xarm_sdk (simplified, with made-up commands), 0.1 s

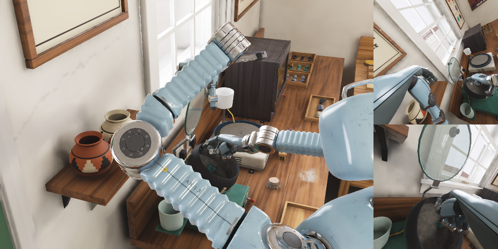R 726 -59 260, 4 36 -93, 99 8 8, 0, tips 34 119 86, 26 165 128, 6 63 69, -9 58 63, -22 58 57. L 531 91 630, 0 0 -100, -100 0 0, 108, tips 16 -23 126, 25 -155 127, 6 -155 127, -11 -156 122, -28 -156 103. Camera -362 526 1091, 80 -35 -49, -41 -91 -1
right.set_servo_cartesian([726.1, -59.4, 260.3, 175.3, -20.7, 96.2])
right.set_gripper_position(0)
right.move_thumb(34.5, 119.0, 85.6)
right.move_index(26.1, 164.9, 128.0)
right.move_middle(6.1, 62.7, 69.0)
right.move_ring(-9.3, 57.9, 62.6)
right.move_little(-21.7, 57.9, 56.5)
left.set_servo_cartesian([530.9, 90.7, 630.2, 180.0, 0.0, -89.8])
left.set_gripper_position(850)
left.move_thumb(16.1, -22.9, 126.4)
left.move_index(24.9, -155.3, 127.3)
left.move_middle(6.5, -155.1, 127.3)
left.move_ring(-11.4, -155.8, 122.5)
left.move_little(-28.0, -155.7, 103.2)

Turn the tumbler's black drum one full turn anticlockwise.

right.set_servo_cartesian([697.6, -32.2, 258.9, 175.3, -20.8, 96.7])
right.move_thumb(34.1, 119.3, 85.2)
right.move_index(29.1, 175.9, 121.0)
right.move_middle(6.1, 62.7, 68.9)
right.move_ring(-9.3, 57.7, 63.0)
right.move_little(-21.2, 58.0, 56.3)
left.set_servo_cartesian([531.9, 93.1, 629.7, 180.0, 0.0, -89.8])
